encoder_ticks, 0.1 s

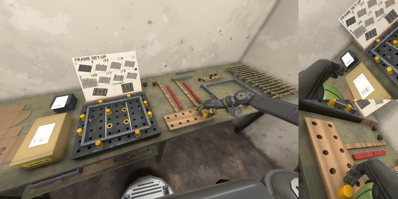R joints 68 86 -87 94 119 -44 -55, 417 -433 868, 0 0 -100, 70 71 0, 35, tips 15 22 124, 24 72 125, 6 71 125, -10 40 66, -21 39 60. L joints 74 107 -34 120 104 -86 20, 302 430 1179, 0 0 -100, -100 0 0, 96, tips 15 12 123, 21 -106 124, 4 -106 125, -13 -107 122, -28 -104 102. Torso joints 418. Base. Head -10 45. Camera 100 -14 1390, 70 -12 -71, -18 -98 0
2821,3030,1053,3113,3400,1543,1419,35,15,22,124,24,72,125,6,71,125,-10,40,66,-21,39,60,2887,3271,1659,3418,3230,1066,2273,96,15,12,123,21,-106,124,4,-106,125,-13,-107,122,-28,-104,102,418,0,0,2048,1933,2559

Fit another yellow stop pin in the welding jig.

2820,3029,1053,3114,3398,1546,1422,35,15,21,124,24,73,125,6,71,125,-10,40,66,-21,39,60,2887,3271,1659,3418,3230,1066,2273,96,15,12,123,21,-106,124,4,-106,125,-13,-107,122,-28,-104,102,418,0,0,2048,1934,2559
